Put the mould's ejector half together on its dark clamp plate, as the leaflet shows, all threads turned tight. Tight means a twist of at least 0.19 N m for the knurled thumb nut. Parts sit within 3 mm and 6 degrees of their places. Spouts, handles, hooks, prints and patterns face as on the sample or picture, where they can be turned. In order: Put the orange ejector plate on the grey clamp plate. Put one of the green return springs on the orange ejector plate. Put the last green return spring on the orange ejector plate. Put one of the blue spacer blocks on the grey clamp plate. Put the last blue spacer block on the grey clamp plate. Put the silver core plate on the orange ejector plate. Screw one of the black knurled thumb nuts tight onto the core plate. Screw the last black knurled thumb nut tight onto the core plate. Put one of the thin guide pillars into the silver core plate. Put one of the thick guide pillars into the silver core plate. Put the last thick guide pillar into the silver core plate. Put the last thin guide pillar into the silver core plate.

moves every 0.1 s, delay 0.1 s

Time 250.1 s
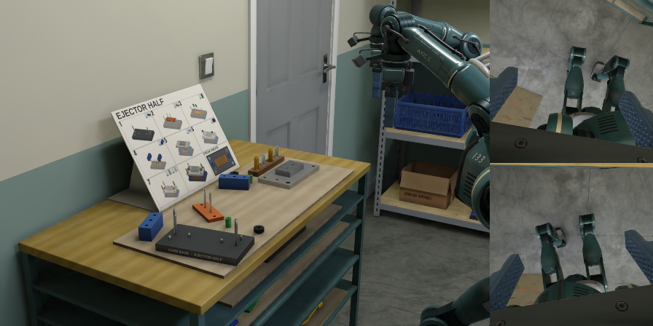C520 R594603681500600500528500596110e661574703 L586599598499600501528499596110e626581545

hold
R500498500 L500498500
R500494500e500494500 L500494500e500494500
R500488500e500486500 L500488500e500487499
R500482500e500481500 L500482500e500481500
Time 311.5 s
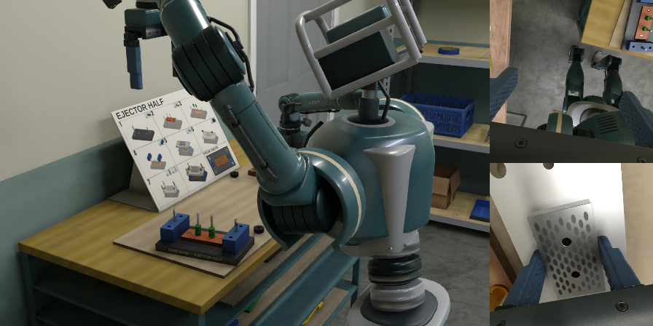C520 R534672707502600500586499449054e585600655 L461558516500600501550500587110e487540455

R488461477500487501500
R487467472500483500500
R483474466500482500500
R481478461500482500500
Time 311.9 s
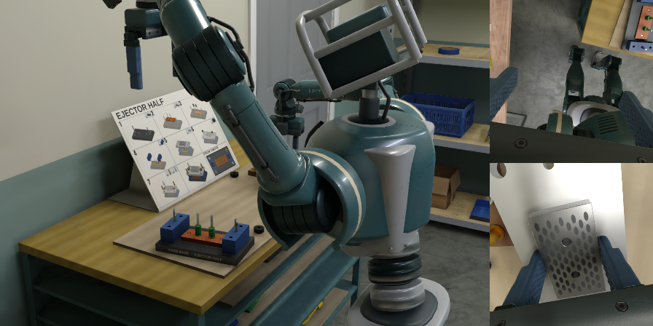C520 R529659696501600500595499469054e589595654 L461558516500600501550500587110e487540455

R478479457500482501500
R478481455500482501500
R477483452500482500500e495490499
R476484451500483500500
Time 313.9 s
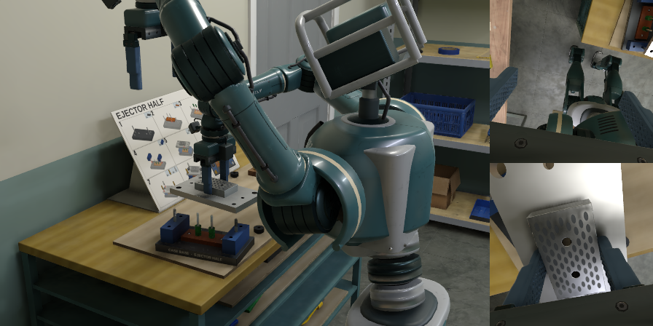C520 R480645595501600501555499583054e541579639 L461559516500600501550500587110e487540455

R488499474500485501500e480500484
R491501479500488501500e484502487
R494501487500492500500e490503492
R497501493e494502495
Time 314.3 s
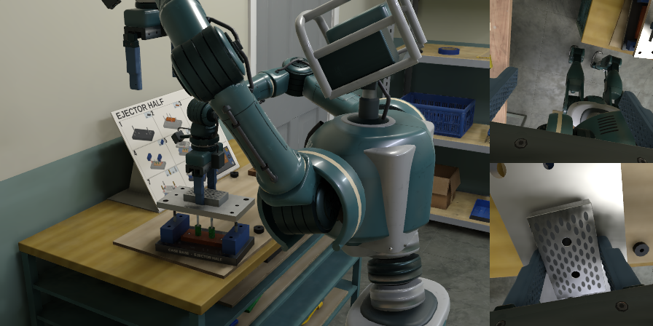C520 R475647585501600501537499593054e532580632 L461559515500600501550499587110e487540455

R499499498500499500500e498500498
Re500497499
hold
hold
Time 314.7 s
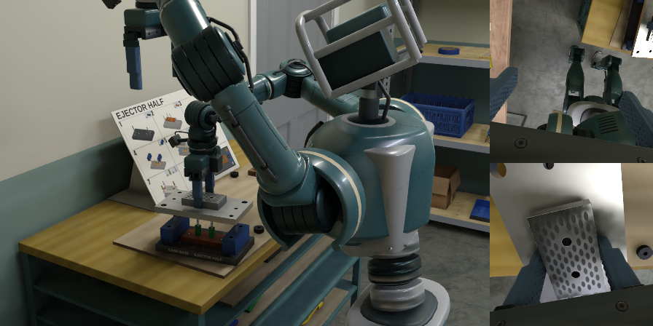C520 R474649584501600501535499594054e530581631 L461558516500600501550499587110e487540455

hold
hold
hold
R501495499
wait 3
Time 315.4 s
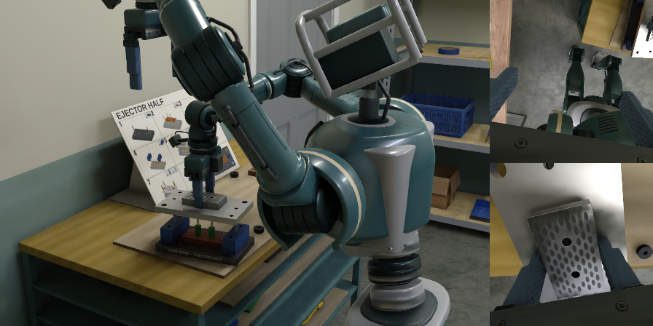C520 R474648584501600501535499594054e530581631 L461559516500600501550499587110e487540455

hold
R500497500
R500499500
R501501500
R501501499
R501501499
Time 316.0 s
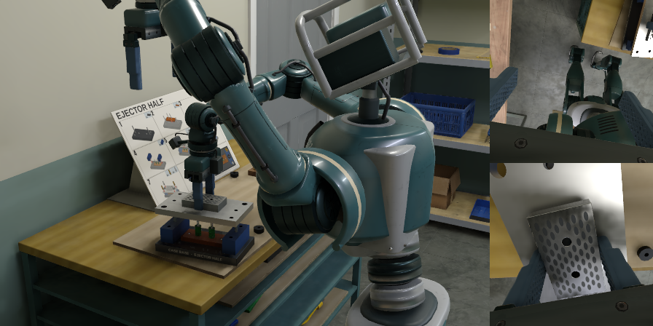C520 R474650584501600501535499594054e530582631 L461559516500600501550499587110e487540455

R500501499
R500501500
R500500500
R500500500
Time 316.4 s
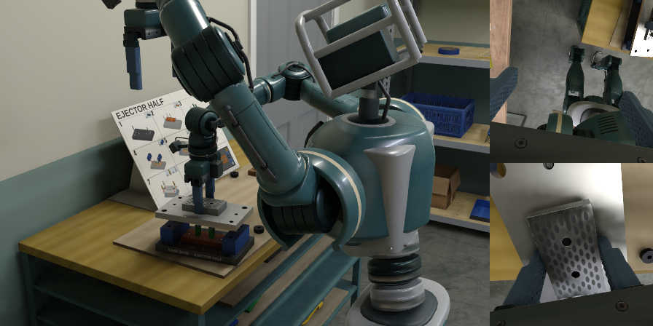C520 R474653584501600501535499594054e530583631 L461559516500600501550499587110e487540455

R501500499
R501501499
R501501499
R500501500
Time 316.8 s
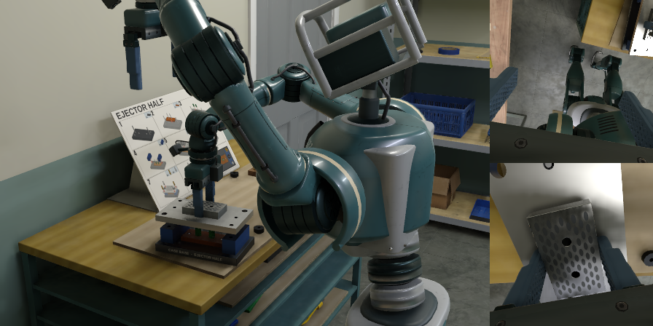C520 R474655584501600501535499594054e529584631 L461559516500600501550499587110e487540455

R500501500
R500501500
R501501500
R501501500
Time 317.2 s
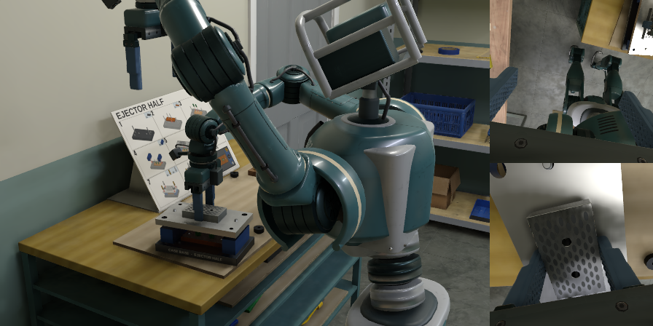C520 R474657584501600501535499594054e529585631 L461559516500600501550499587110e487540455

R501501500
R500501500
R500501499
R501500499
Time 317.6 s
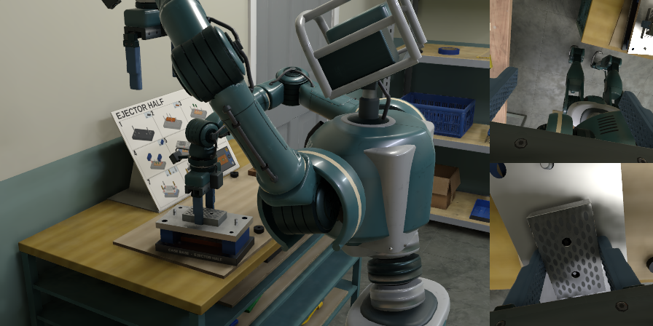C520 R474659584501600501535499594054e529586631 L461559515500600501550499587110e487540455

R501500499
R501501500
hold
hold
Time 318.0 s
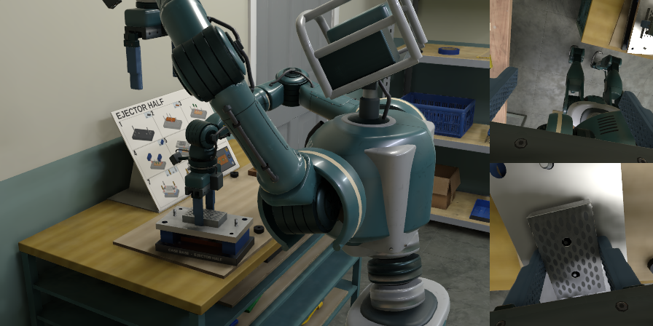C520 R474660584501600500535499594054e529587631 L461558515500600501550499587110e487540455

R500496500
hold
hold
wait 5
R500496500500500500513
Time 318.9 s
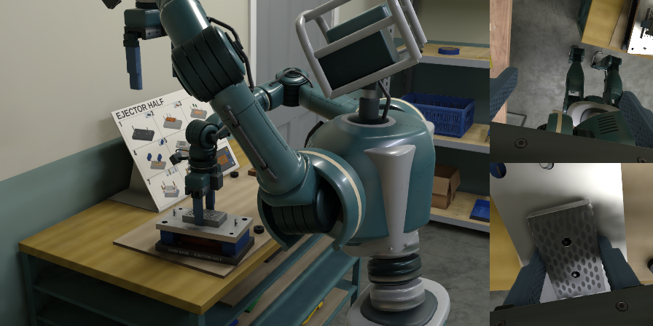C520 R474660584501600500535499594054e529587631 L461559515500600501550499587110e487540455

R500500500
hold
hold
R501501500
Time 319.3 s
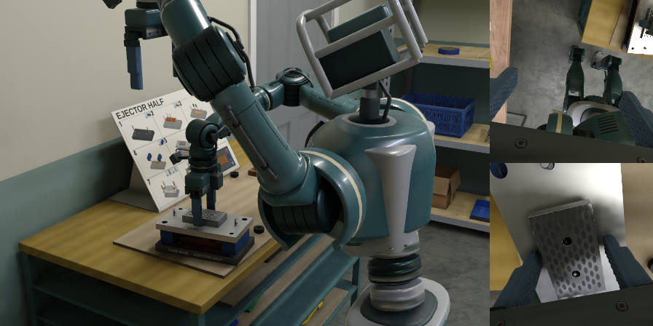C520 R474660584501600500535499594067e529587631 L461558515500600501550499587110e487540455

R501497500
R501490500
R501480502
R503471505500501500500
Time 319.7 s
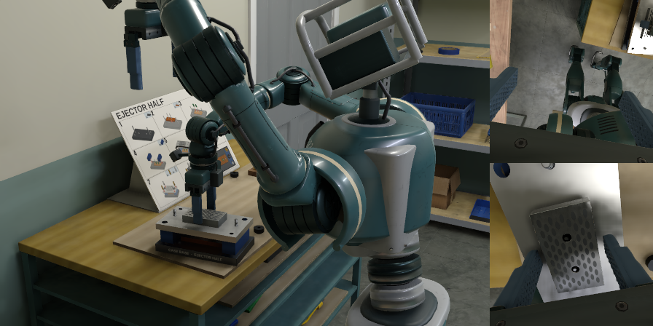C520 R474657584501600500535499594067e529586631 L461559515500600501550499587110e487540455

R506468513500504501500
R511471523500507500497
R516476534500510500500
R519482542500512500496e535492521
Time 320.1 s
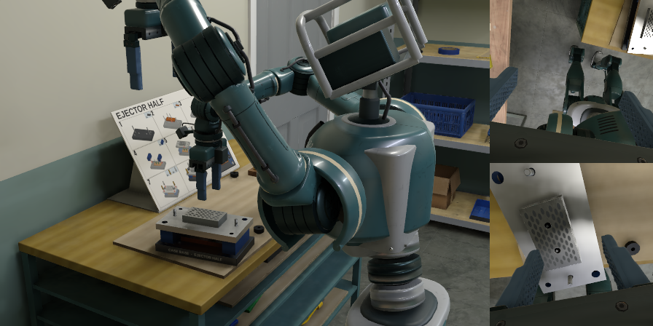C520 R478644591500600500542500591064e535581635 L461559515500600501550499587110e487540455

R521488547500511500500e538495521
R522491547500510500497
R522493548500510499500
R521494548500509499497
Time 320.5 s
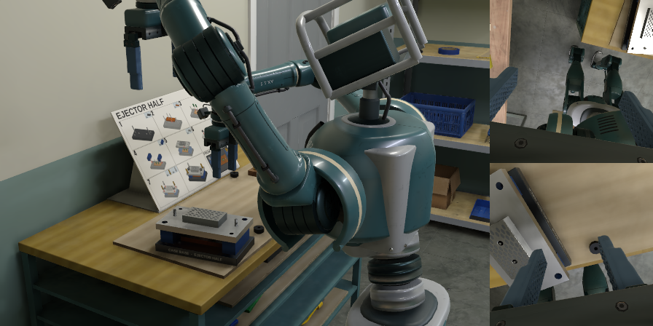C520 R487639611500600500556500583057e551579644 L461558515500600501550499587110e487540455

R522495549501509500500
R522496549501509500496e535504510
R522497548500508500500e532505508
R521497548500508500497e529506506
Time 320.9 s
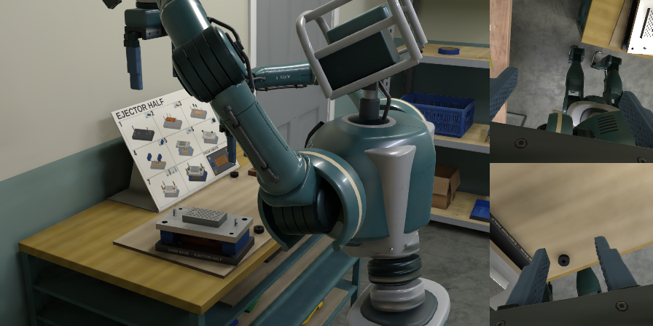C520 R496637632500600500567500574050e567582650 L461558515500600501550499587110e487540455

R522498548501508500500
R522498548501509500500
R522499548500509500500
R522500548500509499500
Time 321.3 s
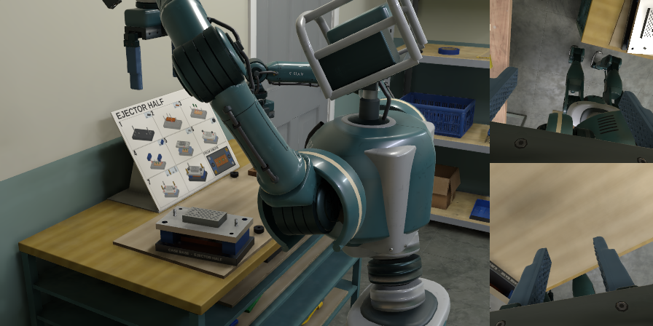C520 R506636653500600500576500565047e579585653 L461558515500600501550499587110e487540455

R521501548500510499500
R521501546500511500497e513502500
R520502543501511500500
R517503537501510500500
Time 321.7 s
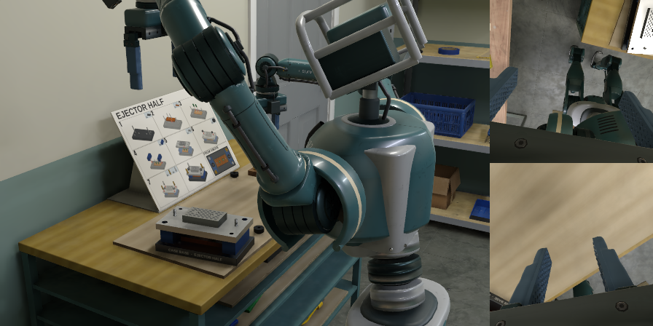C520 R515636673500600499585500553044e586588653 L461558515500600501550499587110e487540455

R512504528501508500500
R508504519500506500500
R505503510
R502501503501501500500
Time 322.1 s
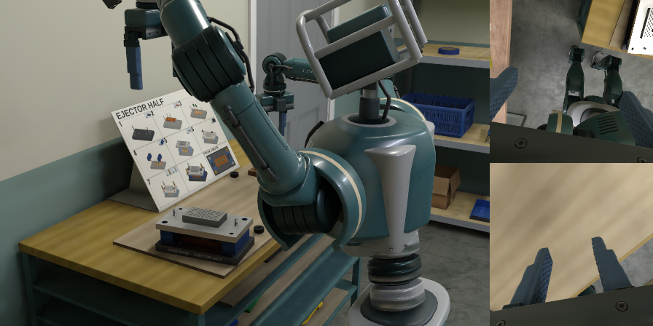C520 R520638684500600499590500543044e588589654 L461558515500600501550499587110e487540455

hold
hold
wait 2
R499500500
R498500500
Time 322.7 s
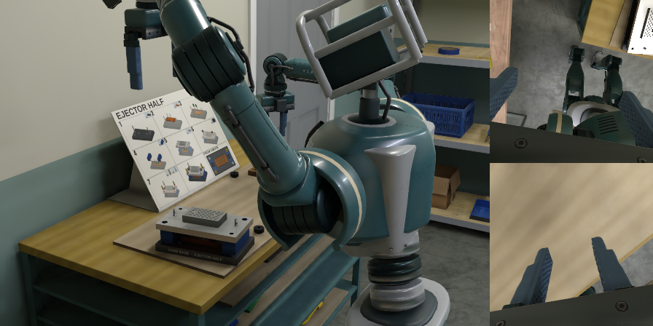C520 R520638685500600501590500543044e588589654 L461558515500600501550499587110e487540455

hold
hold
hold
B500498502
B499493507
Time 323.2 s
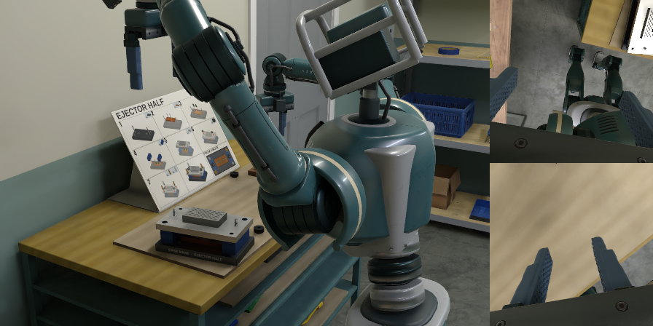C520 R519638685500600501590500543044e588589654 L461558515500600501550499587110e488540455

B498487513
B498480519
B498475525
B497471529
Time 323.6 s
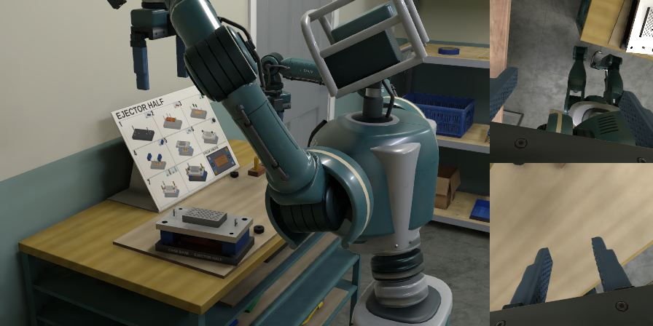C520 R517638687500600501589500546044e586589659 L464558516500600501547499588110e493540456

B497467532
B497466533
B497466534
B497467533
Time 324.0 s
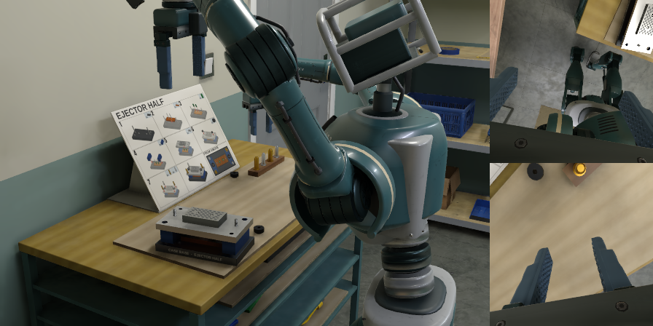C520 R509638693500600501584500554044e581589671 L473558518500600501538499592110e507540461

B497469531
B497473527
B498478522
B499484516
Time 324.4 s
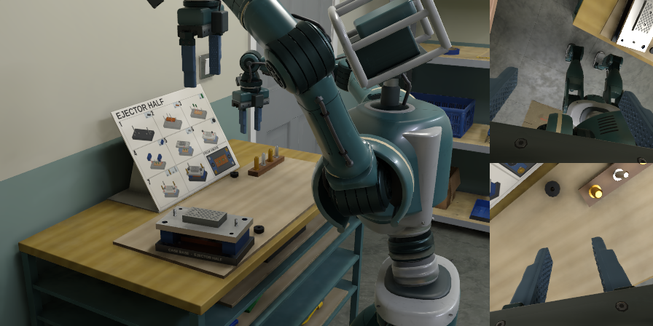C520 R501638699500600500579500562044e574589683 L482558521499600501529499596110e521540467

B499490510
hold
hold
hold
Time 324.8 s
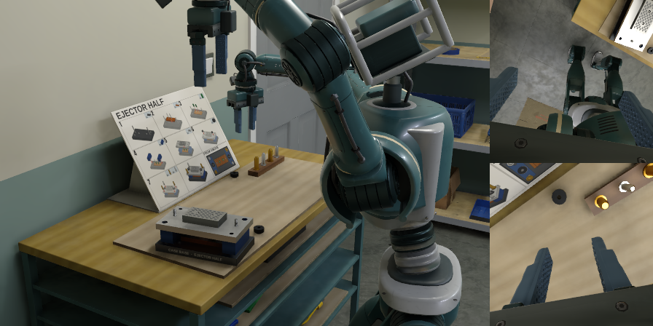C520 R498638700500600500577500564044e572589688 L485558522499600501526500596110e525540470

hold
hold
hold
hold
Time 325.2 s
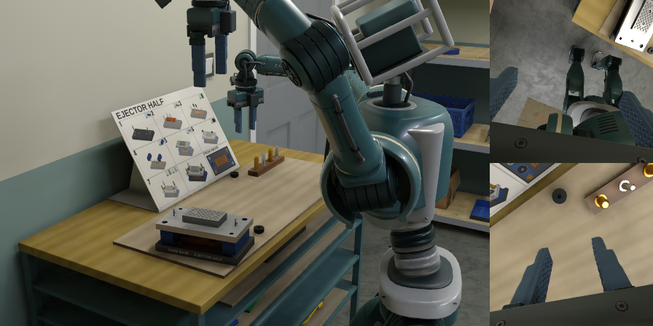C520 R498638700500600500577500564044e572589688 L484558522499600501526499596110e525540470

R497506501
R494514502
R490524503
R488532504
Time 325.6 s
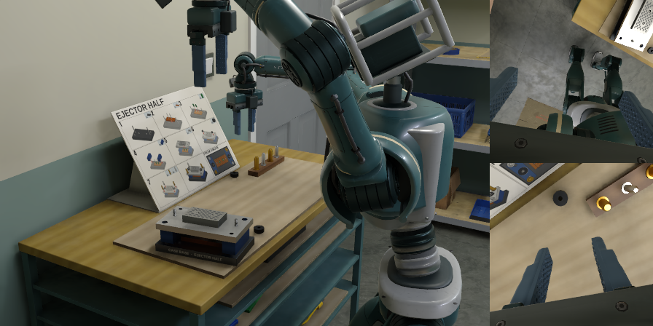C520 R497641701500600500577500564044e571590687 L485558522499600501526499596110e525540470

R489538504500500499500
R491540503
R493536502
R496530501
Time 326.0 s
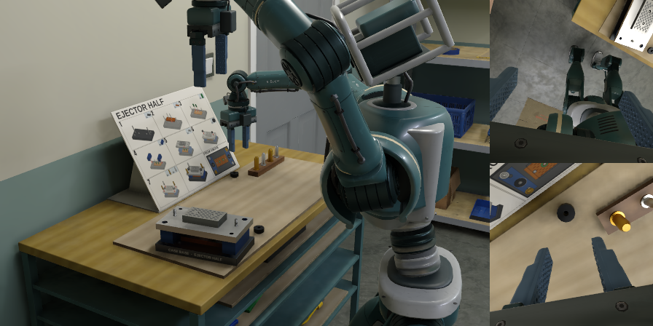C520 R492656702501600500577499564044e565594687 L484558522499600501526499596110e525540470

R498521500
R499514500
hold
R500502500
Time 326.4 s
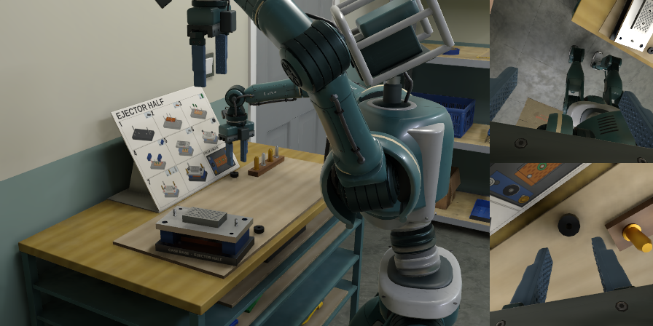C520 R491666702501600500577499564044e563598687 L484558522499600501526499596110e525540470

hold
R500500500499500500500
hold
hold
